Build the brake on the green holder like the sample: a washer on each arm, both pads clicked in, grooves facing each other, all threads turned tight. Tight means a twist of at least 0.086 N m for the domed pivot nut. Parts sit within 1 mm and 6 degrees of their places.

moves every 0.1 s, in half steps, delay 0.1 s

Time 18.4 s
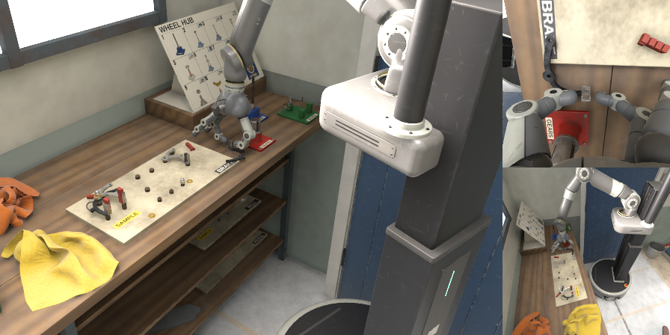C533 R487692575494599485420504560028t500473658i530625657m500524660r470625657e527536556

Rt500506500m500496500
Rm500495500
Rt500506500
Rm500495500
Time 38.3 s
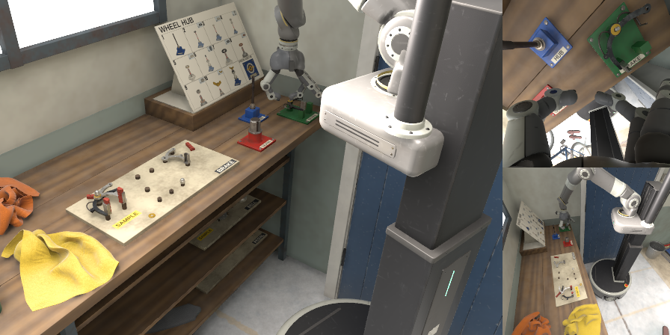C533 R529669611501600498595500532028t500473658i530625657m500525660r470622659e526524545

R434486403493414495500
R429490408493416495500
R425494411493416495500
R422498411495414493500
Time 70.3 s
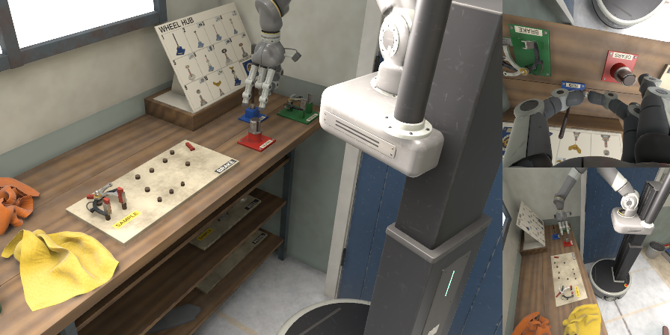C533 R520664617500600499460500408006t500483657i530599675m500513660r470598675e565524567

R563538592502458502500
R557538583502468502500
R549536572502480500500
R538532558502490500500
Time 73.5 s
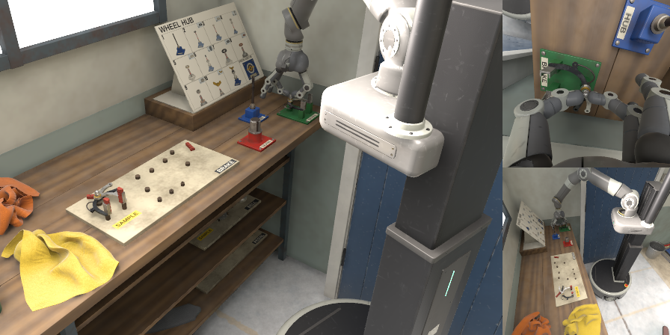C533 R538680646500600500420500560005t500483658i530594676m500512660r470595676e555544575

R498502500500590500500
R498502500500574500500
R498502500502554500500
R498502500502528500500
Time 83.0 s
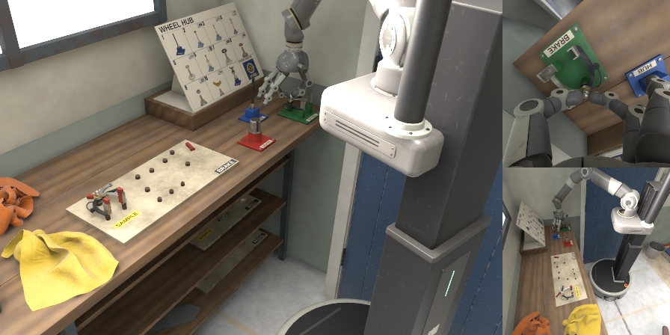C533 R538680645500600500401500489007t500483658i530606671m500513660r470606670e563544577

R500502500500606500500t500508496i500495503m500488494r500494503
R500502500500606500500i500495503m500487493r500495503e457502488
R500502500500602500500t500509495i500495502r500496502
R500502500500594500500r500496502
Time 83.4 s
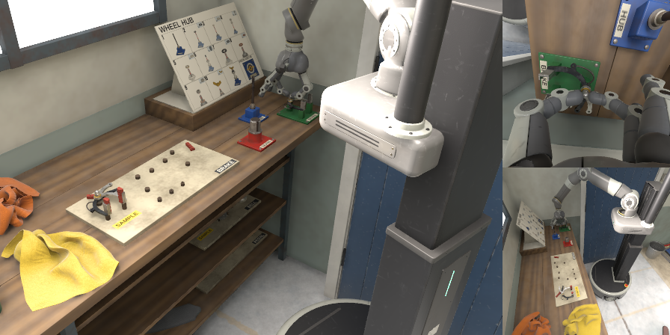C533 R538680645500600500424500565007t500483658i530600674m500513660r470600674e554544575

R500502500500578500500i500496501r500496502
R500502500500558500500
R500502500500530500500
hold
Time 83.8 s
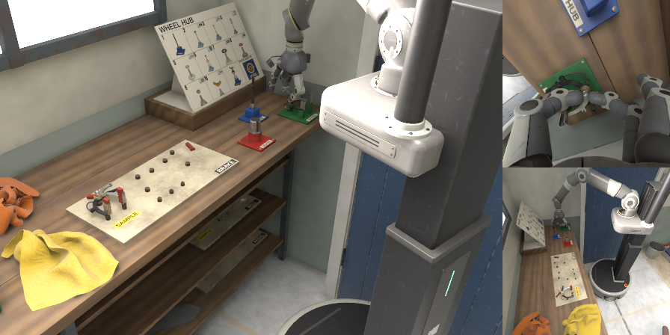C533 R538681646499600500468500595007t500483658i530595675m500513660r470596676e550545573

R500502500500500500500
hold
Rt500506497i500500501m500490495r500499500
Rt500502499i500500501m500496499
Rt500499500i500499500m500501500r500501500
Rt500498500i500499500m500502500r500501500
Rt500496500i500500499m500504500
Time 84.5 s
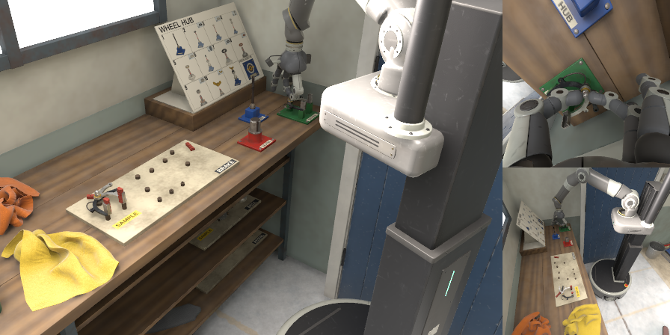C533 R538681646500600500470500595008t500482658i530594676m500514660r470596676e550545573

Rt500496500m500504500
Rt500498500i500504498m500503500r500503498
R500498500i500514493m500502500r500516491
Ri500522488r500517490
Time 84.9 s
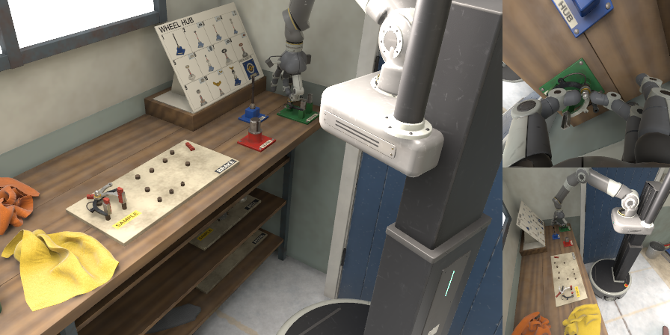C533 R538681645500600500469500595015t500479658i530597675m500518660r470597675e550545573

R500498500i500518489r500516490
R500496498500496500500i500514490r500515489
R501490496500472500500i500510492r500512491
R503484495500442500500
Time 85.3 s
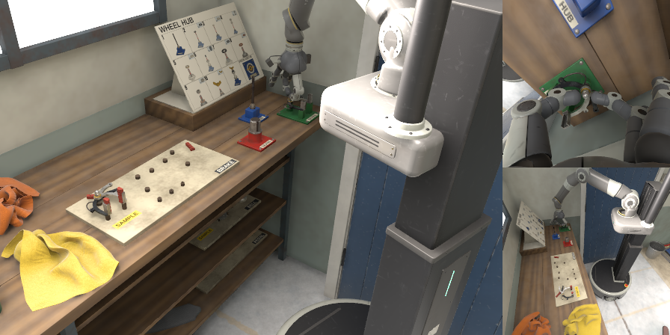C533 R538680645499600500465500594016t500479658i530619662m500518660r470619662e551543573

R504486497500418500500r500503497
R502494500500402500500r500501499
R500498502500396500500i500501499r500501499
R500498502500394500500r500504497
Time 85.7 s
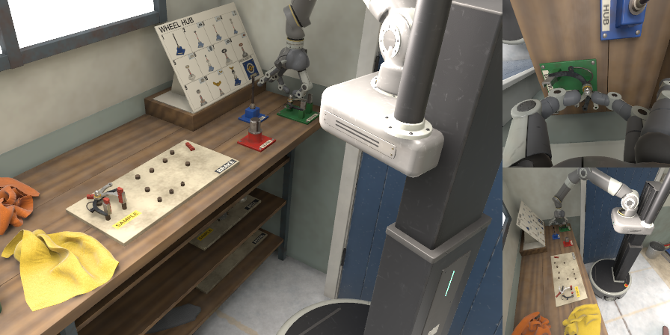C533 R539678645499600500415499552016t500479658i530624658m500518660r470622659e559541575

R502500502500394500500r500503497
R502500502500394500500
R502500502502394500500
R500500502502394500500
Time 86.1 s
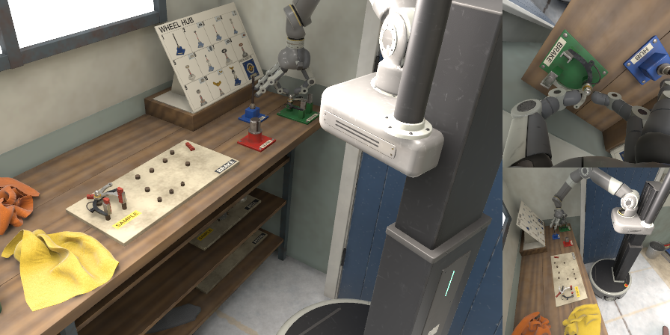C533 R539678645500600500404499472016t500479658i530624657m500518660r470625657e567542577

R498500500500394500500
R496502499500396500500
R497506496500398500500
R499508496500404500500
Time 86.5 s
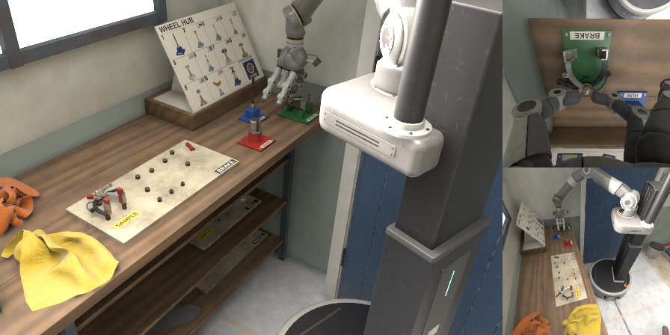C533 R539678645500600500455500410016t500479658i530624657m500518660r470625656e574544579

R500510498500422500500
R500512500500442500500t500504500m500496500
R500510500500468500500t500505500m500495500
Rt500505500m500495500
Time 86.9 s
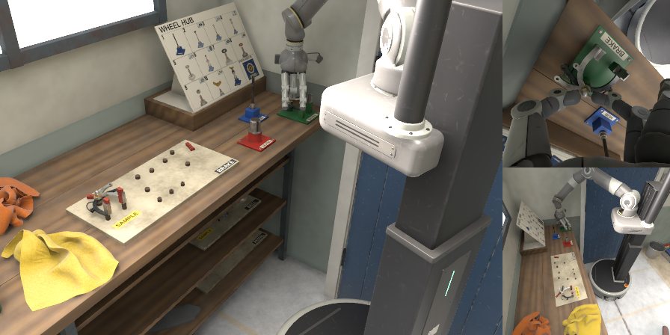C533 R539680645500600500509500400013t500480658i530624657m500517660r470625656e577547580

R500500500t500504500m500495500
Rt500499500m500495500
Rt500501499m500498499r500499501
R500502500500506500500t500503498i500496504m500495497r500495504
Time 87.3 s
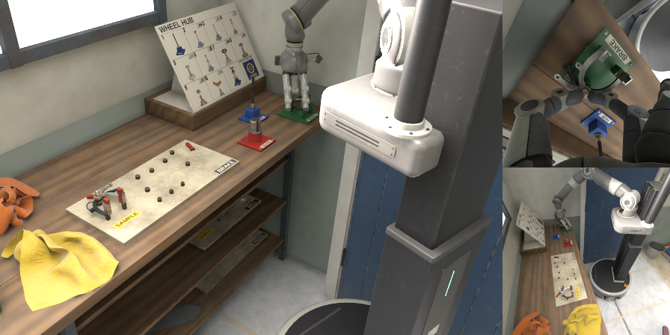C533 R539680645500600500510500400007t500482659i530624657m500513661r470625656e577547580

R500502500500528500500i500493506m500496497r500493506
R500502500500556500500t500504498i500493506m500495498r500493506
R498502500500582500500t500505498i500496503m500495498r500494505
R498500500500598500500i500495503m500494498r500493505
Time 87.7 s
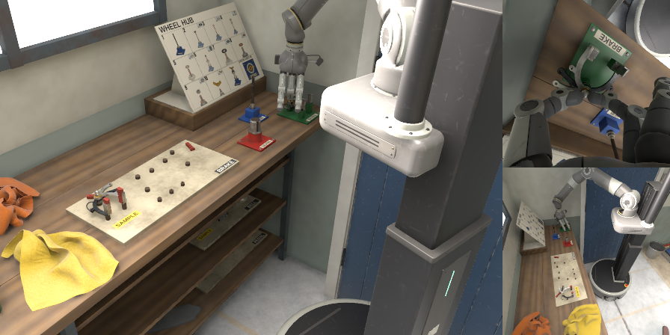C533 R539681645500600500470500405006t500483658i530618663m500512660r470617663e574546580

R498500500500604500500t500505498i500495504m500493497r500494504
R498502500500606500500t500505497i500493505m500492496r500494504e460492492
R500502500500606500500t500506497i500492505m500491495r500493504
R500502500500608500500i500495503m500490495r500493504
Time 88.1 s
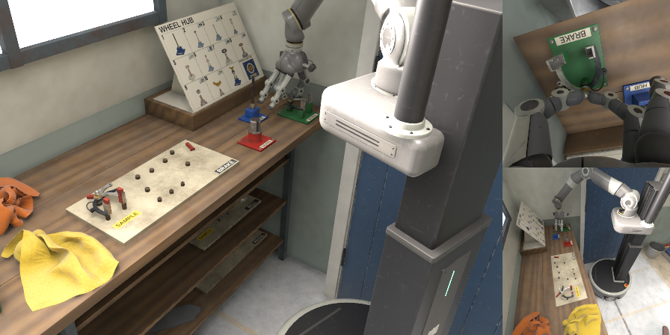C533 R538681645500600500415500448005t500483658i530612667m500512660r470611667e568544579

R500502500500608500500t500507497i500495503r500494504
R500502500498606500500t500507496i500494503m500489494r500495503
R500502500498606500500i500493504m500488493r500495503
R500502500500606500500t500508496i500494503m500487493r500495503
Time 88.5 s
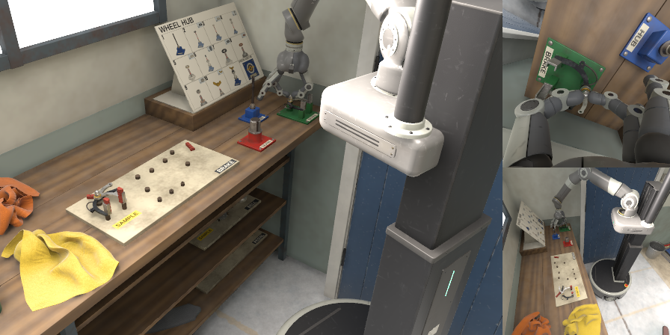C533 R538681645499600500404499529005t500484658i530604671m500512660r470604672e560544577

R502502500500602500500t500508495i500495503m500486492r500495503
R502502500500596500500i500495503r500495502
R502502500500578498500
R500500500500558498500i500496501r500497501
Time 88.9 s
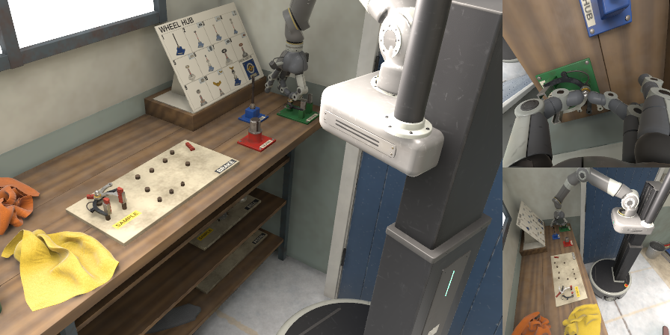C533 R538681645500600500456500590005t500484658i530597675m500513660r470597675e551544574

R500500500500532500500
hold
hold
Rt500506496m500489494
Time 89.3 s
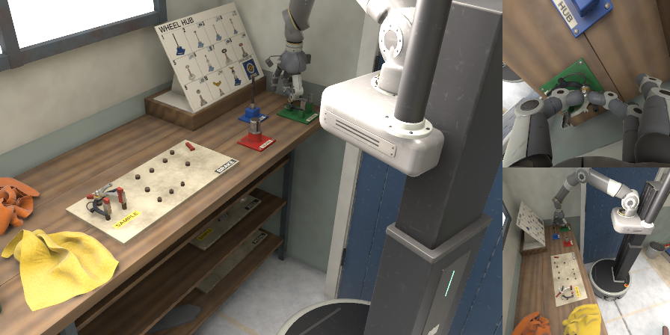C533 R538681646500600500469500595005t500484658i530595676m500512660r470596676e550545574

Rt500502499m500496498
Rt500499500m500501500
Rt500498500m500502500
Rt500496500m500504500
Rt500495500m500504500
Ri500504499m500504500r500504498
Rt500499500i500514493r500515492
